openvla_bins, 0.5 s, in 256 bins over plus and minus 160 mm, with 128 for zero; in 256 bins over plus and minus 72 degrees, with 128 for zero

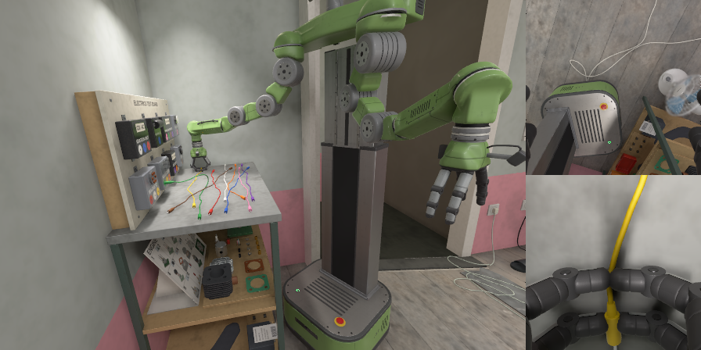R -368 -21 1414, 7 96 28, -97 13 -19, 0, tips 19 -8 130, 18 5 130, -18 9 129, -18 -11 129. L 438 70 533, 7 96 28, -86 20 -47, 126, tips 18 74 147, 18 -74 147, -18 -74 147, -18 74 147. Base. Camera 1199, -7 -96 -28

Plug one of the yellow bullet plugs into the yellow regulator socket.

126 100 119 128 128 128 0 128 129 128 128 128 128 128 128 128 128 128 128 128 128 128 128 128 128 255 128 128 128 128 128 128 128 128 128 128 128 128 128 128 128
